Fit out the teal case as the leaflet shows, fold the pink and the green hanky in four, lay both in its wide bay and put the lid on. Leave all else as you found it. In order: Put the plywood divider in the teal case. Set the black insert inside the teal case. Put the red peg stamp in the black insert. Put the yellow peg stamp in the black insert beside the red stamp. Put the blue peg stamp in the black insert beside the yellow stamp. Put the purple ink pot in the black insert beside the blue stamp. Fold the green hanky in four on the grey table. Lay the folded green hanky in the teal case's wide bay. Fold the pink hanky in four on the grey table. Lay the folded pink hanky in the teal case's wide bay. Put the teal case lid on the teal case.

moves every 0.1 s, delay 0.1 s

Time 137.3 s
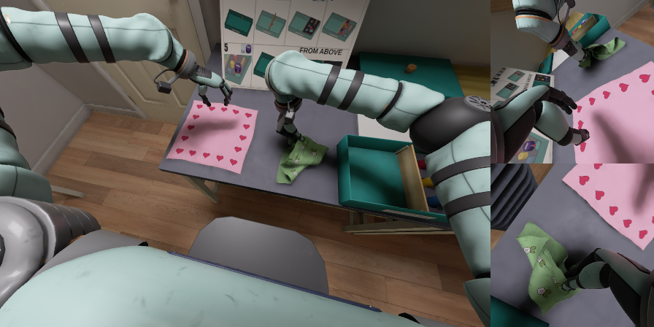C566 R534608316572560467445580525000t512535606i517543606m504540606e578559289 L472596344500600500401500487039t512486604i518435605m504435605e394528301 E513554

R499466503503503506500
R498458504504503507500e507480500
R498454504504503508500e506478500
R498452505504504508500e505475500
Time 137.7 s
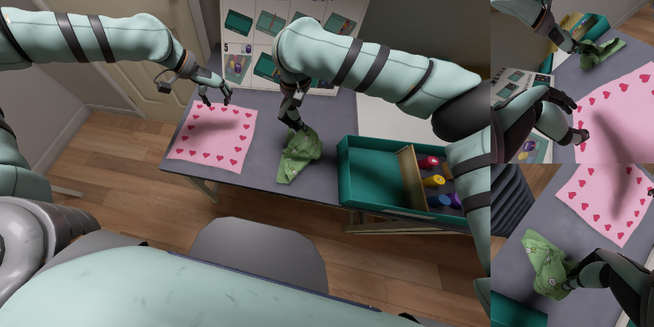C566 R533594318566568467440574531000t512535606i517543606m503540606e581551289 L472596344500600500401500487039t512486604i518435605m504435605e394528301 E513554

R498452505504504508500e504474499
R498451505504504508500e503474498
R498450505504504508500e501474498
R499450504504504507500i499488495e501474497
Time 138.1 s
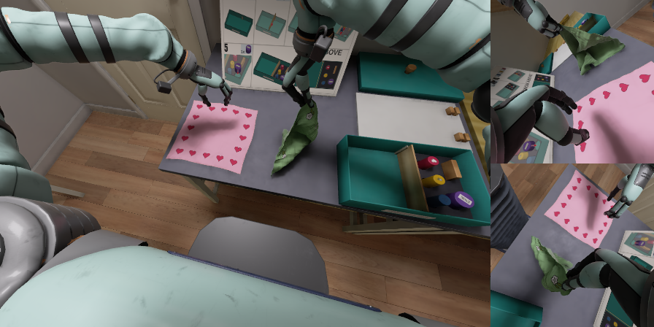C566 R531574321555577468433563539000t512535606i517543606m503540606e583539289 L472596344500600500401500487039t512486604i518435605m504435605e394528301 E513554

R499450504505504507500e499474497
R498450505506504508500e499476496
R497451505506504509500e498479496
R497458507507506511500
